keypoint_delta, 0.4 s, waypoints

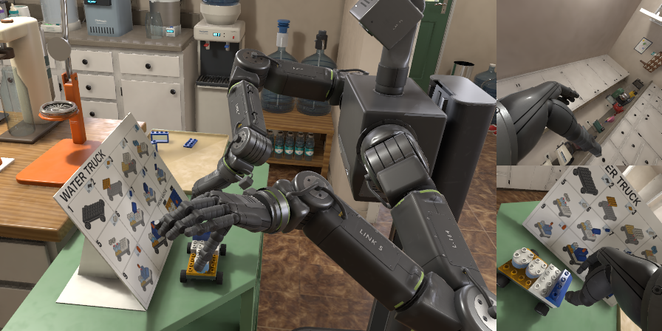R -73 579 828, 0 100 0, -100 0 3, 23, tips 13 15 105, 13 64 106, 5 36 62, -8 34 56, -18 33 50. L -68 352 435, -69 50 -52, 40 87 30, 81, tips 13 10 103, 18 -89 104, 3 -90 105, -11 -90 102, -24 -88 86. Base. Camera 690, 2 47 88, 100 -4 0

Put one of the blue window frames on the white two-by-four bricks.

R500498500496501501505501500t500500500i500500500m500500500r499500500l501500499 L500500500t500500500i500500500m500500500r500500500 B500500500
